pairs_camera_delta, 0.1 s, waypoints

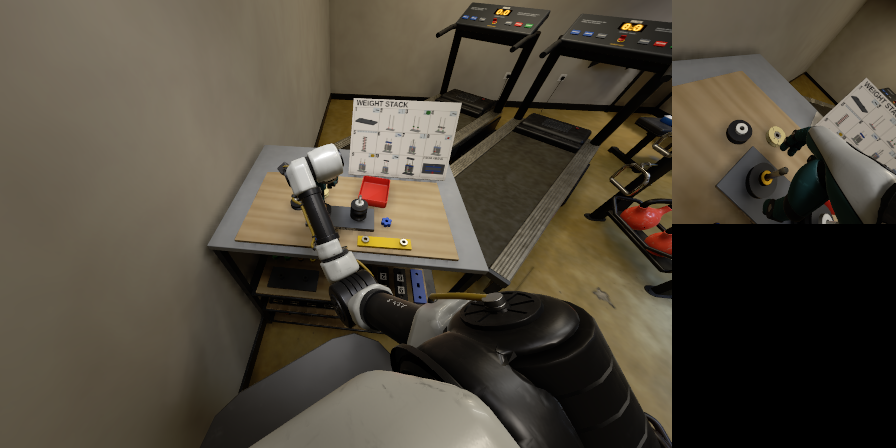R -46 -95 733, 0 64 77, -7 -76 64, 71, tips 15 4 124, 24 90 126, 6 89 125, -10 40 66, -21 40 59. Base. Head -28 49. Camera 1506, 0 -64 -76

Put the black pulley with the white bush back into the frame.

position x=-5 y=-16 z=-19 rotation rx=-0.1 ry=+0.1 rz=-0.2 grip=-1 thumb thumb_x=+0 thumb_y=+0 thumb_z=+0 index index_x=+0 index_y=+0 index_z=+0 middle middle_x=+0 middle_y=+0 middle_z=+0 ring ring_x=+0 ring_y=+2 ring_z=-1 little little_x=+0 little_y=+0 little_z=+0 | base forward=+0 left=+0 turn_left=+0.1 | head pan=+0.9 tilt=-0.2
